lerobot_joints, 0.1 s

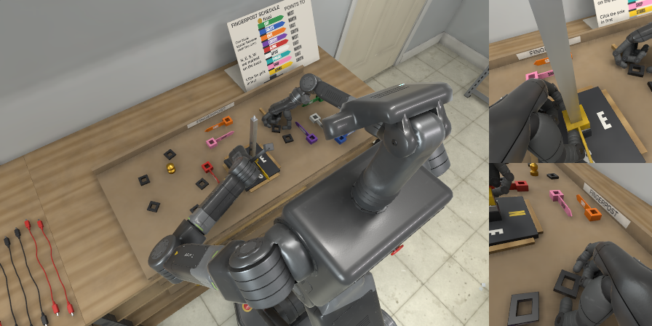R joints 39 38 -38 65 93 -69 -37, 489 -233 12, -32 31 -90, 69 72 0, 26, tips 16 19 106, 16 75 107, 6 43 74, -10 40 66, -22 39 59. L joints 39 26 -70 114 13 -68 88, 401 -41 59, 0 -46 -89, -100 0 0, 16, tips 17 -25 107, 17 -67 108, 6 -45 63, -10 -42 56, -22 -42 50. Torso joints 340. Base. Camera -76 328 1004, 43 -31 -85, -57 -82 1
{"right_j1.pos": 38.8, "right_j2.pos": 38.3, "right_j3.pos": -38.2, "right_j4.pos": 65.4, "right_j5.pos": 92.8, "right_j6.pos": -69.4, "right_j7.pos": -36.7, "right_grip.pos": 27, "right_thumb_x.pos": 16.3, "right_thumb_y.pos": 18.6, "right_thumb_z.pos": 106.3, "right_index_x.pos": 16.4, "right_index_y.pos": 75.4, "right_index_z.pos": 107.4, "right_middle_x.pos": 6.3, "right_middle_y.pos": 43.5, "right_middle_z.pos": 74.1, "right_ring_x.pos": -10.1, "right_ring_y.pos": 40.2, "right_ring_z.pos": 66.0, "right_little_x.pos": -21.6, "right_little_y.pos": 39.1, "right_little_z.pos": 59.4, "left_j1.pos": 38.8, "left_j2.pos": 25.8, "left_j3.pos": -70.5, "left_j4.pos": 113.7, "left_j5.pos": 13.1, "left_j6.pos": -68.1, "left_j7.pos": 87.8, "left_grip.pos": 17, "left_thumb_x.pos": 17.1, "left_thumb_y.pos": -24.9, "left_thumb_z.pos": 106.8, "left_index_x.pos": 17.1, "left_index_y.pos": -67.3, "left_index_z.pos": 108.1, "left_middle_x.pos": 6.1, "left_middle_y.pos": -45.2, "left_middle_z.pos": 62.9, "left_ring_x.pos": -9.7, "left_ring_y.pos": -42.3, "left_ring_z.pos": 56.0, "left_little_x.pos": -21.9, "left_little_y.pos": -41.7, "left_little_z.pos": 50.5, "t1.pos": 340.1, "forward.pos": 0.0, "left.pos": 0.0, "turn_left.pos": 0.0}

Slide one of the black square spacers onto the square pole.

{"right_j1.pos": 38.8, "right_j2.pos": 38.2, "right_j3.pos": -38.3, "right_j4.pos": 65.3, "right_j5.pos": 92.8, "right_j6.pos": -69.4, "right_j7.pos": -36.7, "right_grip.pos": 27, "right_thumb_x.pos": 16.3, "right_thumb_y.pos": 18.7, "right_thumb_z.pos": 106.4, "right_index_x.pos": 16.2, "right_index_y.pos": 75.3, "right_index_z.pos": 108.2, "right_middle_x.pos": 6.5, "right_middle_y.pos": 43.5, "right_middle_z.pos": 74.5, "right_ring_x.pos": -10.1, "right_ring_y.pos": 40.2, "right_ring_z.pos": 65.6, "right_little_x.pos": -21.4, "right_little_y.pos": 39.2, "right_little_z.pos": 59.3, "left_j1.pos": 38.7, "left_j2.pos": 25.9, "left_j3.pos": -70.4, "left_j4.pos": 113.5, "left_j5.pos": 13.0, "left_j6.pos": -67.9, "left_j7.pos": 87.8, "left_grip.pos": 1, "left_thumb_x.pos": 17.5, "left_thumb_y.pos": -36.6, "left_thumb_z.pos": 101.9, "left_index_x.pos": 19.2, "left_index_y.pos": -55.0, "left_index_z.pos": 102.1, "left_middle_x.pos": 6.2, "left_middle_y.pos": -44.5, "left_middle_z.pos": 62.5, "left_ring_x.pos": -9.8, "left_ring_y.pos": -42.5, "left_ring_z.pos": 55.9, "left_little_x.pos": -21.3, "left_little_y.pos": -40.9, "left_little_z.pos": 51.2, "t1.pos": 340.1, "forward.pos": 0.0, "left.pos": 0.0, "turn_left.pos": 0.0}
